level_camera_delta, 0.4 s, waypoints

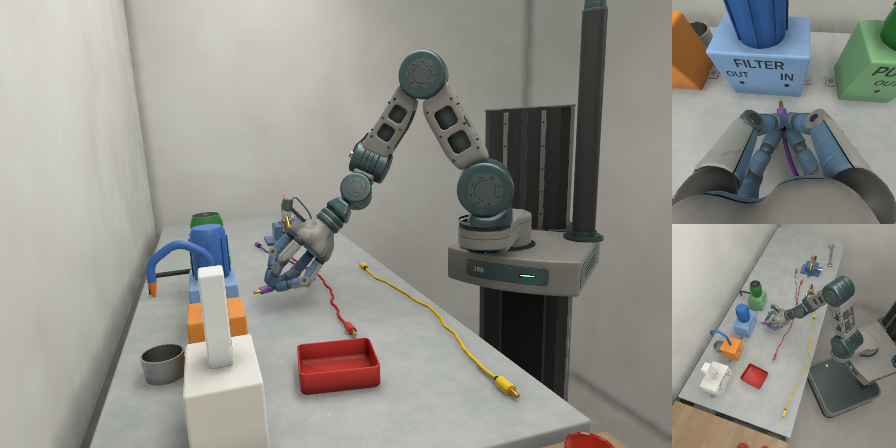R -149 331 997, -71 65 -26, 19 54 82, 5, tips 0 -9 158, 10 0 159, 0 15 156, -16 0 155. Base. Camera 391, -1 21 98, 100 6 0

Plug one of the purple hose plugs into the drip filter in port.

R491503497500501500495t500507497i490500495m500494497r504500498 B500500500
